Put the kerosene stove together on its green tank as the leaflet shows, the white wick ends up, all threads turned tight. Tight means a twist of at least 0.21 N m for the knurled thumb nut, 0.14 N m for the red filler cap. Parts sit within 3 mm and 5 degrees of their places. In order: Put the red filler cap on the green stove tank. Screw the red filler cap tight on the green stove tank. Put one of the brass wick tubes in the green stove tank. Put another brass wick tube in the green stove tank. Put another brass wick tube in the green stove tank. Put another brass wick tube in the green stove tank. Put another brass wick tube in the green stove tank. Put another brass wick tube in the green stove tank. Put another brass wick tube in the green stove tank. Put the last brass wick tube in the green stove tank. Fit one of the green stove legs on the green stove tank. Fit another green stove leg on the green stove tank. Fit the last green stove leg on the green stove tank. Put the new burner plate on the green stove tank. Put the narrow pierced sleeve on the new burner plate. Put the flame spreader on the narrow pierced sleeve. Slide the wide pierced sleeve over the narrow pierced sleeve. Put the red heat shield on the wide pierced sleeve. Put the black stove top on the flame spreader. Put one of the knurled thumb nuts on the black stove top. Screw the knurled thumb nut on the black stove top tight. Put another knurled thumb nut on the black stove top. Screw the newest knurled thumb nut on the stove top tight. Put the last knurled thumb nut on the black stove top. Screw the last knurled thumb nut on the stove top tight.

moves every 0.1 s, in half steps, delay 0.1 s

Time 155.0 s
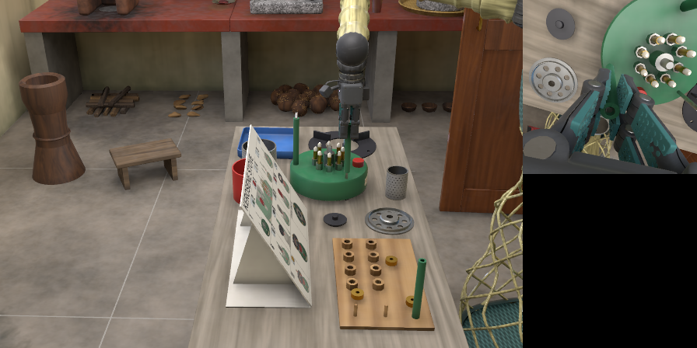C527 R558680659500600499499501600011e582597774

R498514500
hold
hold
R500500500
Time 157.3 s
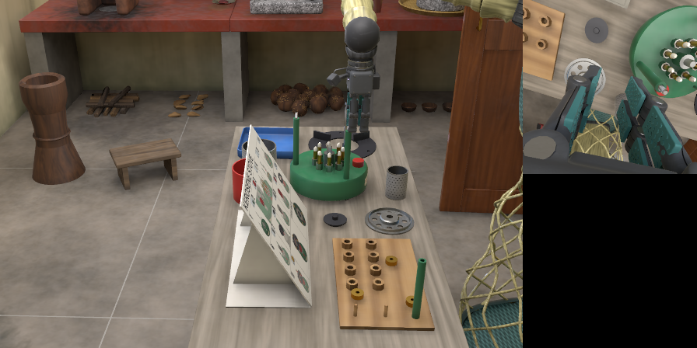C527 R561665637500600500499500600032e575588758

R517512395500500500528e463504398
R517514395e468510400
R518516397
R520518396
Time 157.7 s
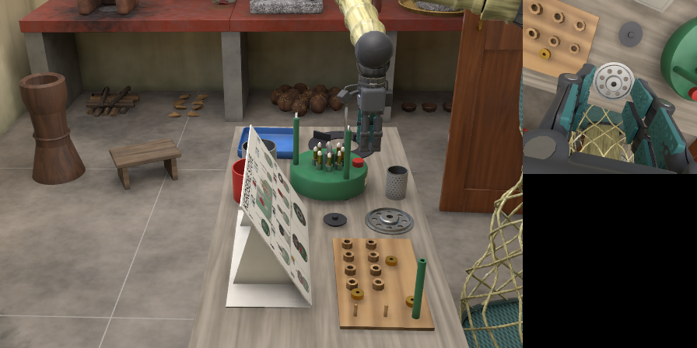C527 R565667614500600501499499600055e567589735

R520518396
R518518397
R518520397e492518398
R518522397e496522400
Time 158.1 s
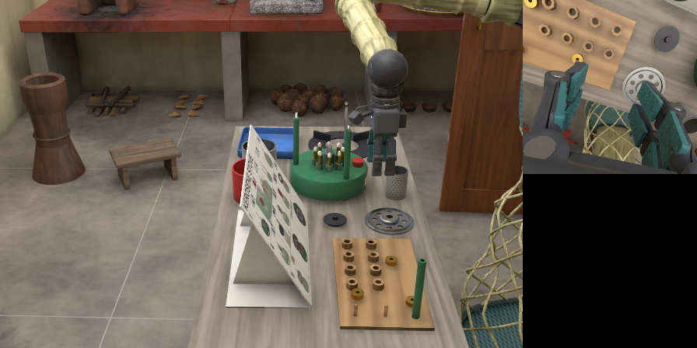C527 R570671591500600501499499600060e563590712

R516522399498500502500e500522403
R516520399
R518520397
R518520397
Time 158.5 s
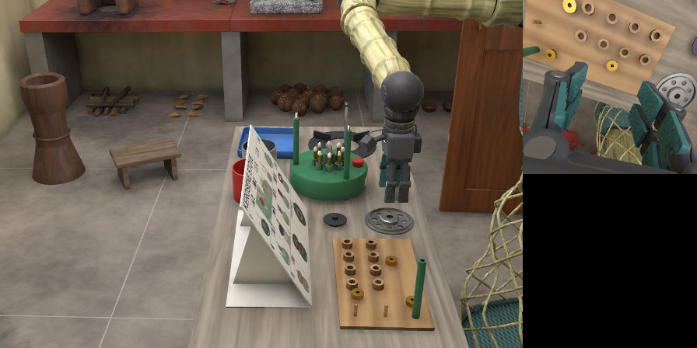C527 R573676568500600501499499600060e563595689

R518520397
R516520397
R516520399
R515518405
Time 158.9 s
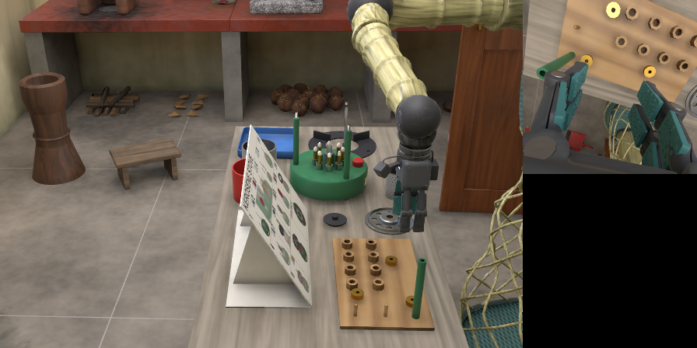C527 R578681545500600501499499600060e568599666

R515516417
R509514436
R504510457
R502504473
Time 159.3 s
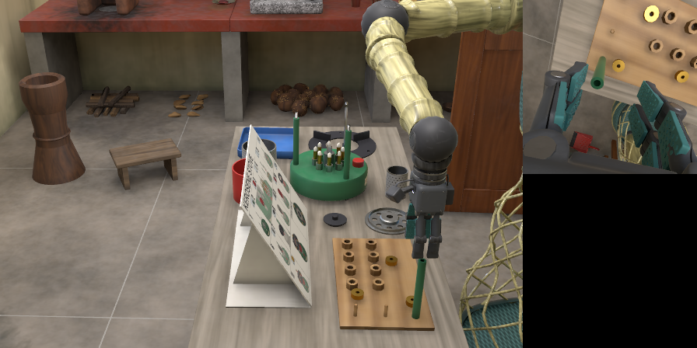C527 R581684529500600501499499600060e574603648

R502502486
R501502494
hold
R498500500
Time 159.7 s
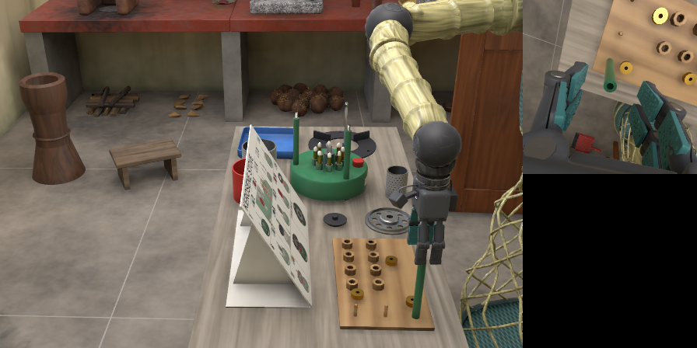C527 R581685526500600500499500600060e576604644

hold
R500500500500500500480
R500510500
R500522500
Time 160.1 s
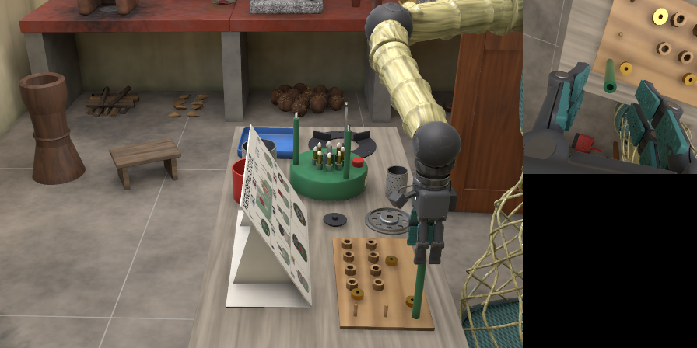C527 R581685526500600500499500600046e576604644

R500538500
R498550500
R498546502
R500534502
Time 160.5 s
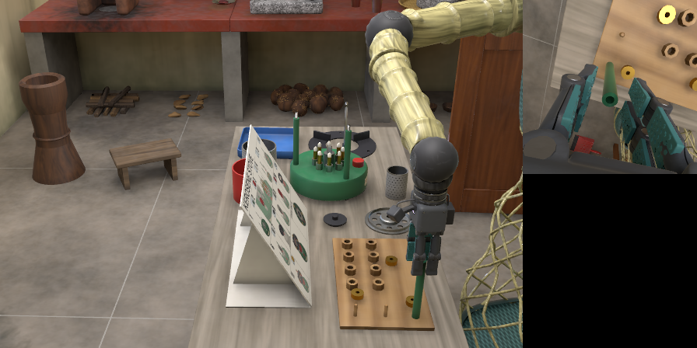C527 R581694526500600500499500600040e577609643

R502522500
R500512500
R500506500
hold
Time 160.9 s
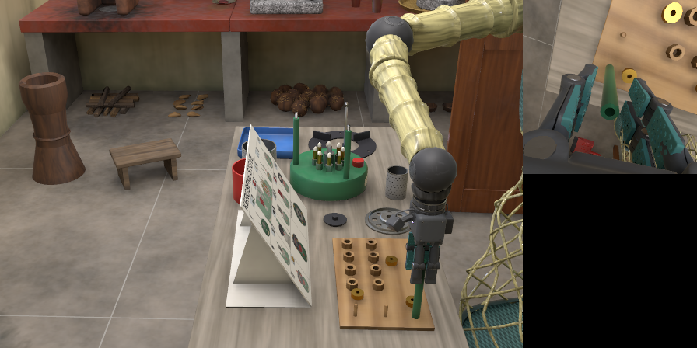C527 R581698526500600500499500600040e577612643

hold
R500498500500500500460
hold
hold
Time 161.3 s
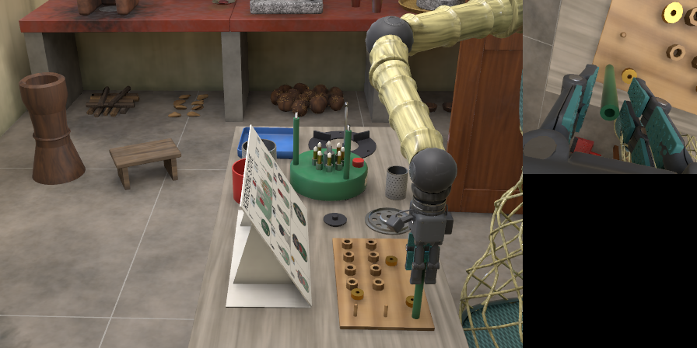C527 R581698526500600500499500600030e577612643

hold
hold
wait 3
R500482500
R500464502
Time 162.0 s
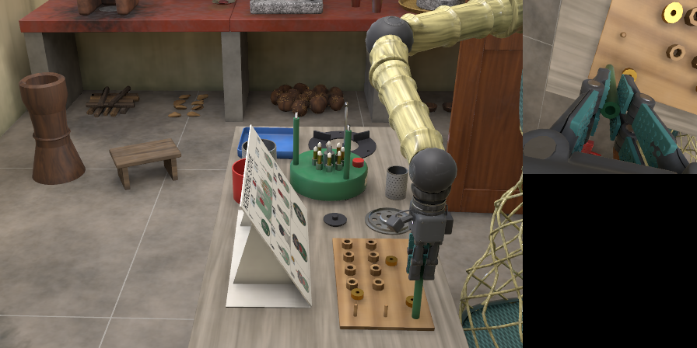C527 R581698526500600500499500600012e577612643

R501452504
R502450512
R503450538e480474543
R506452568
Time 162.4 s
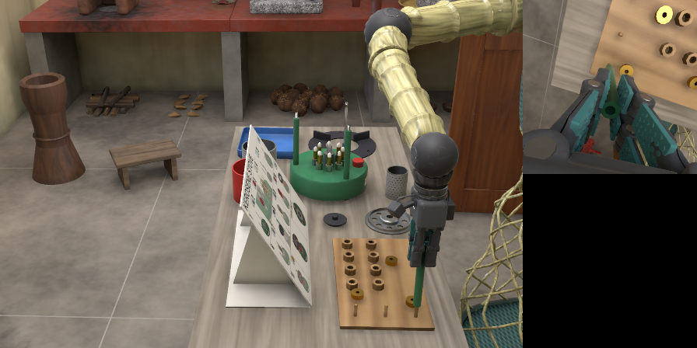C527 R581689527500600500499500600012e576606645

R505458590
R506460600
R505462604
R505464604
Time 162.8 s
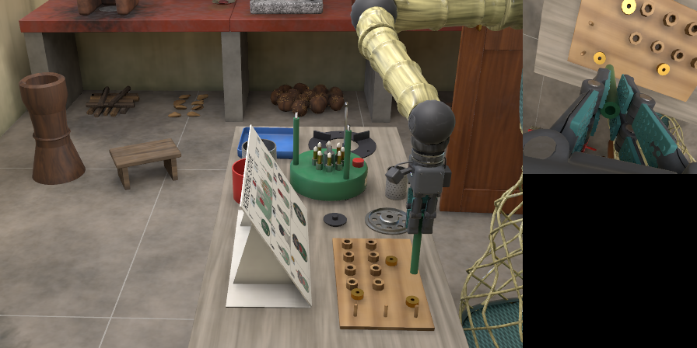C527 R582679545499600499499501600012e568599663

R503464605
R501466607
R499466607
R497468607e495480604
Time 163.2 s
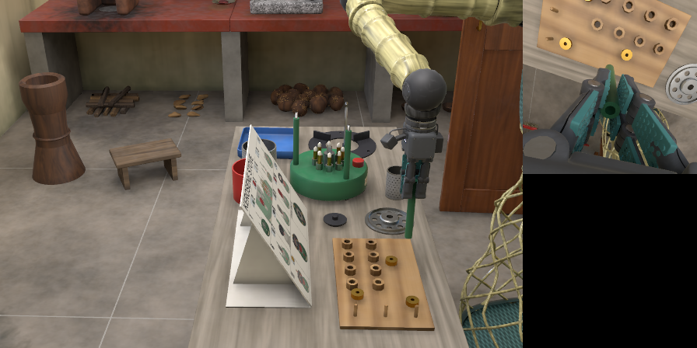C527 R582672568499600499499501600012e564592685

R497468605e499482605
R495468608e503482609
R493468606e508482610
R493470606
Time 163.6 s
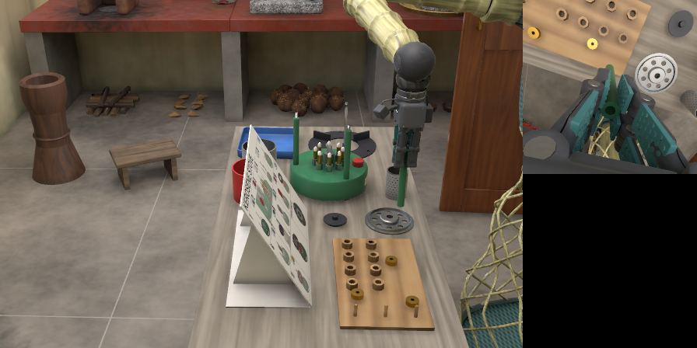C527 R581665591499600499499501600012e563587709

R491468606
R489468607
R489468607e530488611
R487470607e534498612
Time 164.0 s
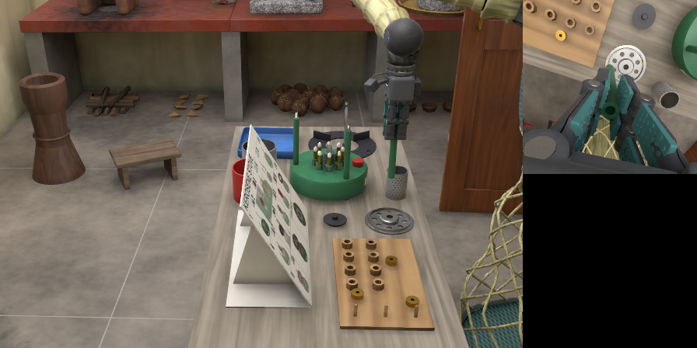C527 R579658615499600499499501600012e567583734

R485472607
R485470605
R483470605
R481472606e555504603
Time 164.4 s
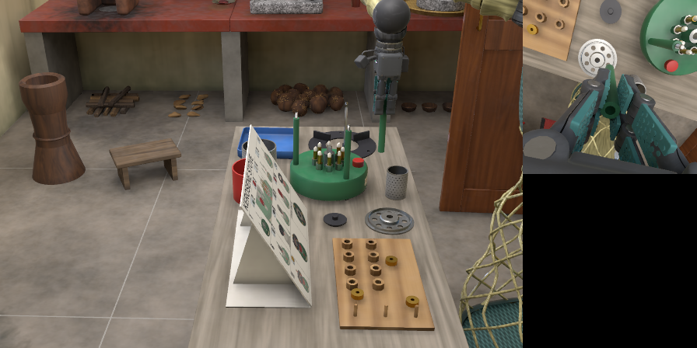C527 R576651638499600499499501600012e576581758

R479472606e558510599
R477472606
R477474606
R477474606
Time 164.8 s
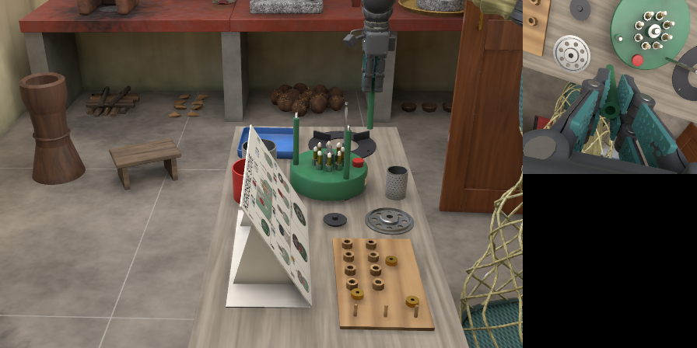C527 R571645661499600499499501600012e589583781

R474476605
R470478605e569520575
R472482599500500498500e563524562
R474488590e558520552
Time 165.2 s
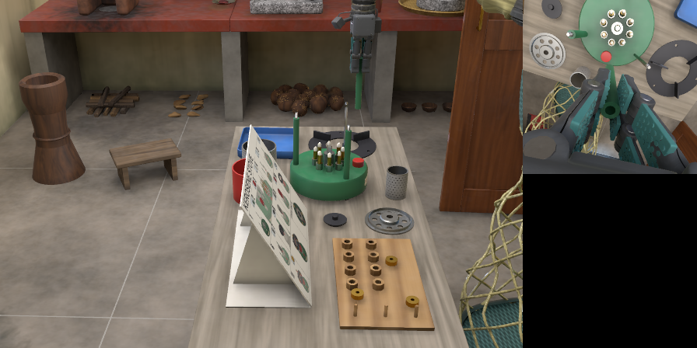C527 R566640684499600499499501600012e605585799

R479496568e542518537
R486504544e528512524
R491510521
R497510507
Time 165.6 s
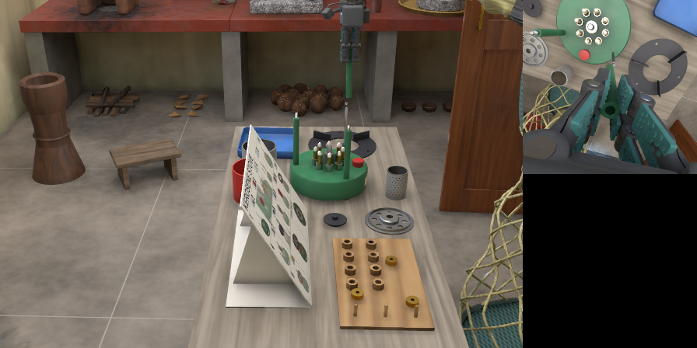C527 R561639700500600499499501600012e615589808

R500506500
hold
hold
hold
hold
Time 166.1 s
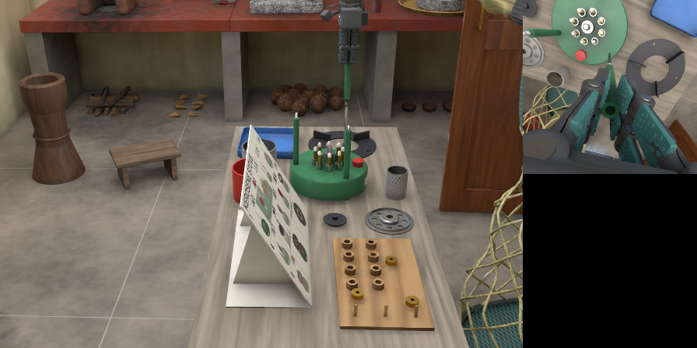C527 R561640701500600500499500600012e615590808

R499498496
hold
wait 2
R502502500
R502506498
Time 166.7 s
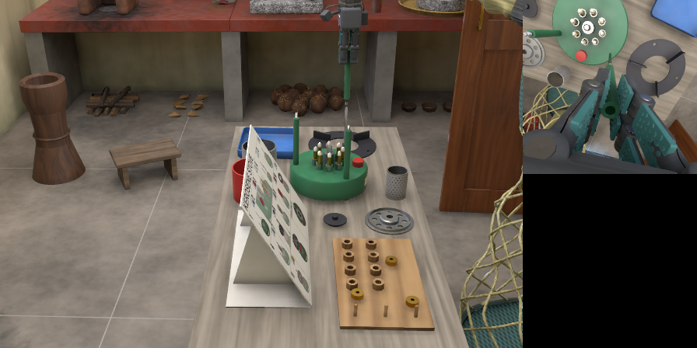C527 R561640701500600500499500600012e615590808

R502508498
R502508498
R500510500
R500510500
